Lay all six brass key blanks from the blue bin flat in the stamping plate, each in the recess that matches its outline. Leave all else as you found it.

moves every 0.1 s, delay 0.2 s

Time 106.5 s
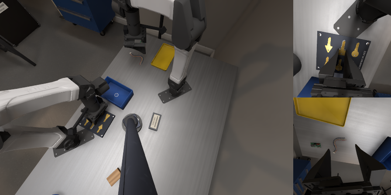C569 R493625367501600500496500400074 L428653270492597478412504548020

hold
hold
L508506513507501497500
L506503504503501498500
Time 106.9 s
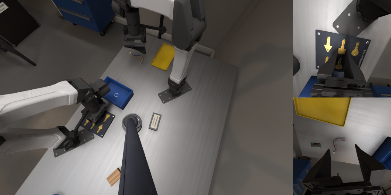C569 R493625367501600500497500400074 L428653271490598485412499548024

L503500496499500500500
L501500496498500500500
L497501500
L495502503500500500500
L494502504500500500505
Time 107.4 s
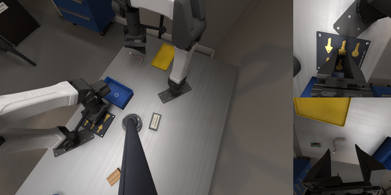C569 R493625367501600500496500400074 L428653269489598483412499548024

L499500502
L503499499
L503498498
hold
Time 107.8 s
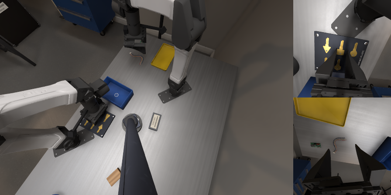C569 R493625367501600500497500400074 L427653270489598482412499548029

L501499501
hold
L501497501
L502484500
L502469499
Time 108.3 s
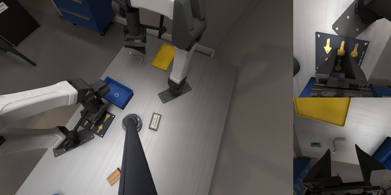C569 R493625367501600500497500400074 L427653269489598482412499548029

L503455495505500498500
L505449489510500496540
L506454484512500494540
L505464484512500494533
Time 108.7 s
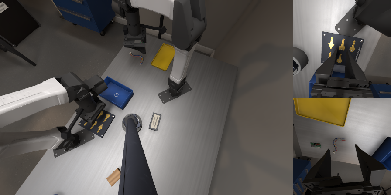C569 R493625367501600500496500400074 L428640268491599486413498548031

L503479487509499496500
L502489493505499498500
L501495497502500499500
hold
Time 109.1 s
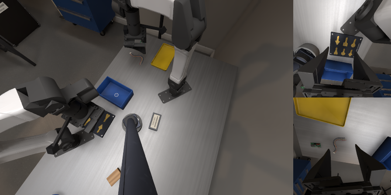C569 R493625367501600500497500400074 L430628263498600501412498548075

L500498500501500500500
hold
hold
hold
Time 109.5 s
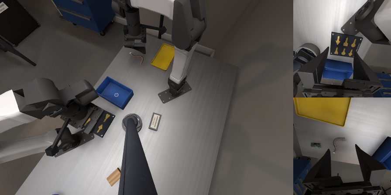C569 R493625367501600500496500400074 L431628263498600501412498548075

hold
hold
hold
hold
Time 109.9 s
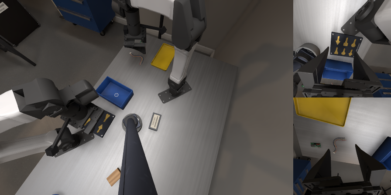C569 R493625367501600500496500400074 L431628263498600501412498548075

hold
hold
hold
hold
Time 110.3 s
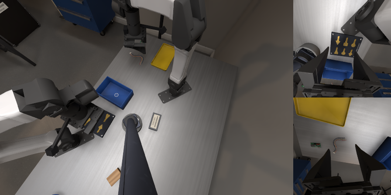C569 R493625367501600500496500400074 L431628263498600501412498548075

done
